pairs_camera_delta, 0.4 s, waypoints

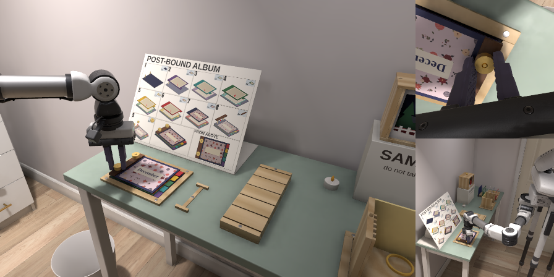R -248 72 761, 0 88 47, -99 4 -9, 21. Base. Camera 468, 1 -88 -48

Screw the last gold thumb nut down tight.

position x=+0 y=+1 z=+0 rotation rx=+0.2 ry=+43.6 rz=+23.0 grip=+15 | base forward=+0 left=+0 turn_left=+0.0
